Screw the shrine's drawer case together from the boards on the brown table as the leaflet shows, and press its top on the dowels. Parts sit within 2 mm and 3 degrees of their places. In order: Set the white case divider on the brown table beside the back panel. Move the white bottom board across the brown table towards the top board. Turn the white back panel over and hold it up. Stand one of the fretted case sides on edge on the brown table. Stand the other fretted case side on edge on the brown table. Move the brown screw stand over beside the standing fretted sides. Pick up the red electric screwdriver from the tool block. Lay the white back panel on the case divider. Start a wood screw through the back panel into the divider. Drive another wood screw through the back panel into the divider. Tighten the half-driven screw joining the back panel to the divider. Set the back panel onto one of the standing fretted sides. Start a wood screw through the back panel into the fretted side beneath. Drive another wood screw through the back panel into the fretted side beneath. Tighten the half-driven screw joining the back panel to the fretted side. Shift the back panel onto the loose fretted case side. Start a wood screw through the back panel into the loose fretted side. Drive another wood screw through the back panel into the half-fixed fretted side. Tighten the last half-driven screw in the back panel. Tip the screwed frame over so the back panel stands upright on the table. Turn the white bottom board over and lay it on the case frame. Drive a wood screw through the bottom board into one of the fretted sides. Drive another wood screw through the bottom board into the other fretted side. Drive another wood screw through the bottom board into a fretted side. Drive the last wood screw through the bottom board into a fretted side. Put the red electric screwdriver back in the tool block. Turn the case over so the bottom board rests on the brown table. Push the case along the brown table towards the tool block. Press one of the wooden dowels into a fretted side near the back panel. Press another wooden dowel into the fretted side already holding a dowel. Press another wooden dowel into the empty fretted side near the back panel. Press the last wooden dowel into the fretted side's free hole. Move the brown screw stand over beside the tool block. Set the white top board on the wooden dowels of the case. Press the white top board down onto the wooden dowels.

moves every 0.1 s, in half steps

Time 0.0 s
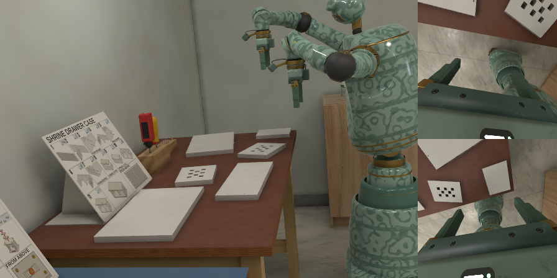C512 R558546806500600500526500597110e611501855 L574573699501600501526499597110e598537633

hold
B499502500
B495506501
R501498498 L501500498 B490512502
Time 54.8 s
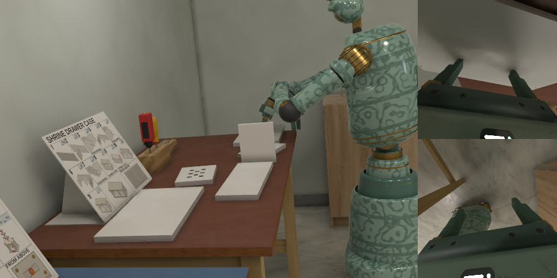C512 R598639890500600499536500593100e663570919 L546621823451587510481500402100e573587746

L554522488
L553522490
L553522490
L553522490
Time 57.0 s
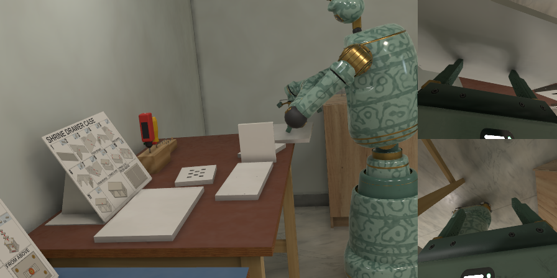C512 R598639890500600499536500593100e663570919 L579621817451586510480500402100e578593747

L511516496
hold
hold
L500498500500500500500
L504496498500500497500
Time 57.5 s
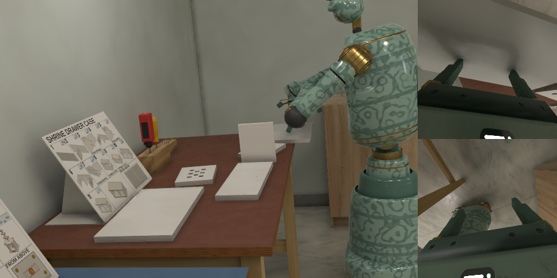C512 R598639890500600499536500593100e663570919 L579621817451586510480500402100e578593748

L507488495500500494500e480476502
L503466487e453436500
L489442475e434400491
L470432451e433386461
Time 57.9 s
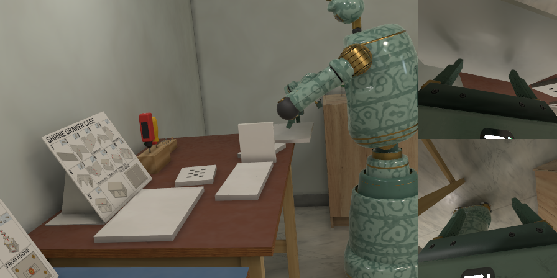C512 R598639890500600499536500593100e663570919 L579614815452587510479500402100e569581747

L459434428e445390429
L449438415e461400404
L446440409
L443438410498500499500
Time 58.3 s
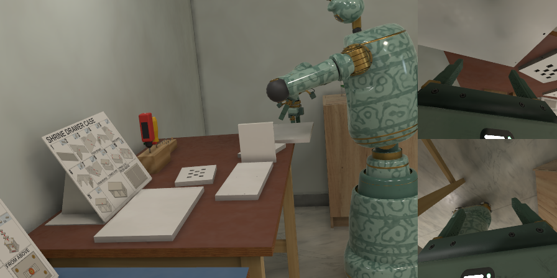C512 R598639890500600499536500593100e663570919 L569600798452587511479501402100e561561729

L444438408
L444438408
L443440410e534476395
L443440410497498500500e540478400
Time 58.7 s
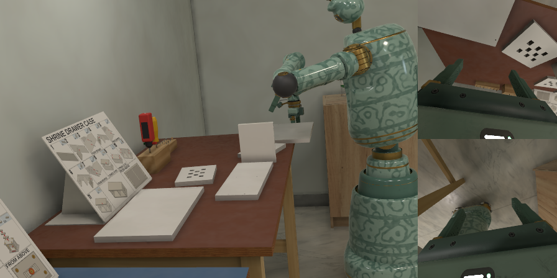C512 R598639890500600499536500593100e663570919 L557587779453588511479501402100e566555705

L443440410e545476410
L444438408
L446440409
L446442412
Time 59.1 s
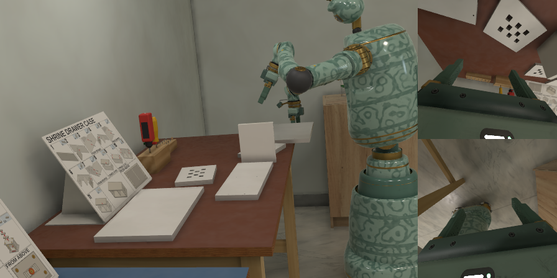C512 R598639890500600499536500593100e663570919 L545574760453588510479500402100e576549686

L449446420
L462460439
L477474462
L489488482
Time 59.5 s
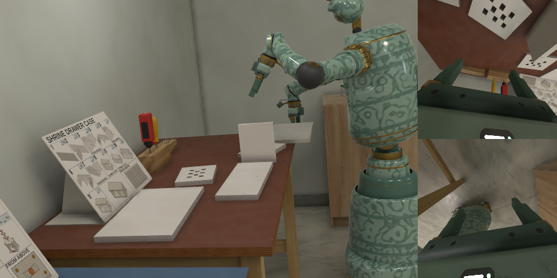C512 R598639890500600499536500593100e663570919 L536566747453588510479501402100e583546678

hold
hold
hold
hold
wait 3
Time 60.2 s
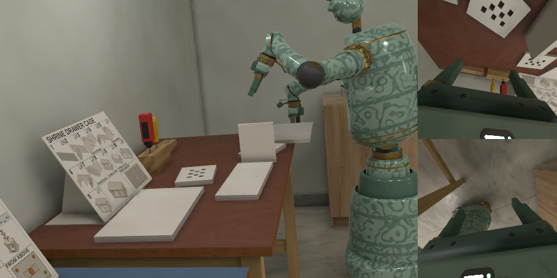C512 R598639890500600499536500593100e663570919 L536565747453588510480500402100e583546678

B497499502
B487495508
B473490515
B460485523
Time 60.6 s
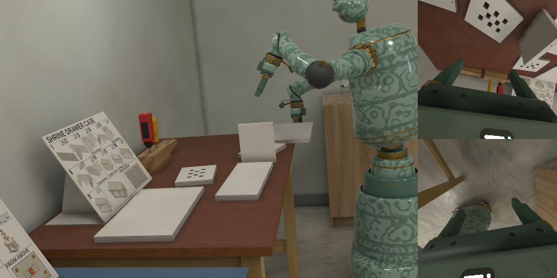C512 R603639888501600499534500594100e666570919 L545566742453588508483500402100e592546676

B451482528
B446479532
B446479532
B449480530
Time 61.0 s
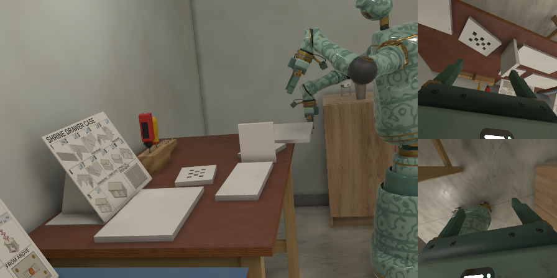C512 R618639880500600500525500597100e678570917 L574565730452588504492500400100e625546669

B456484525
B467488519
B481493511
hold
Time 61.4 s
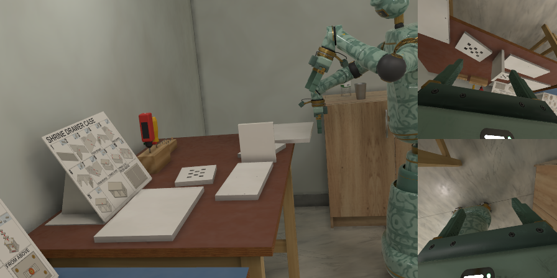C512 R626639877500600500520500598100e685570917 L589565725452587502497500400100e647546665

hold
hold
hold
hold
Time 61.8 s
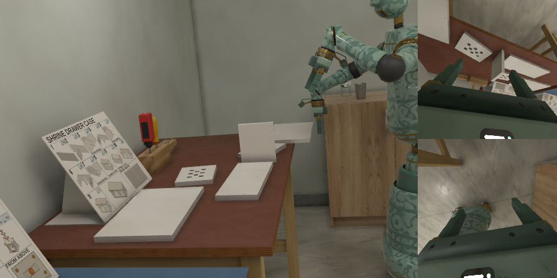C512 R626639877500600500520500598100e685570917 L589565725452588502497500400100e647546665

hold
hold
hold
hold
R500482494500500500460
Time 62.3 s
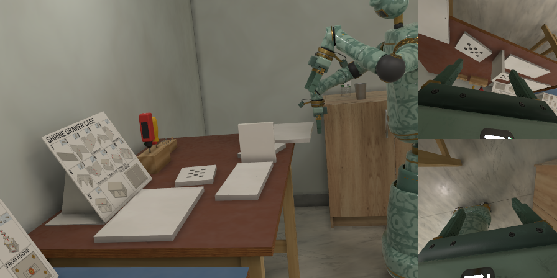C512 R626639877500600500520500598100e685570917 L588565725452588502496500400100e647546665

R499462489502498501460
R497434479502494507465
R495420472504486514500
R490430463509472526500
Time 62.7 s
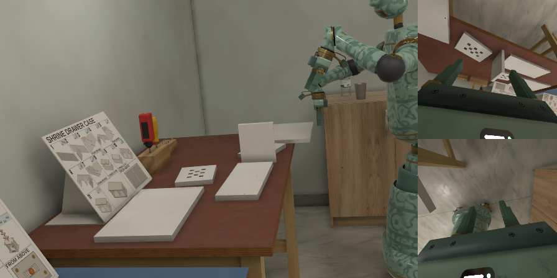C512 R625627873495600501515500599050e684565918 L588565725452588502497500400100e647546665

R486452451514462536500
R484474439520456541500
R483488430526454543500
R482494425529454543500
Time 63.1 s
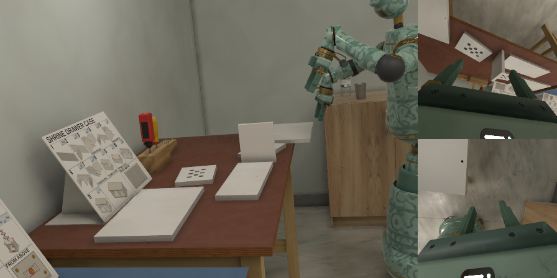C512 R622620861465593510487485598050e682568916 L588565725452588502497500400100e647546665

R482494425532456543500
R484494426538458542500
R485492425540460542500
R485490425543464542500
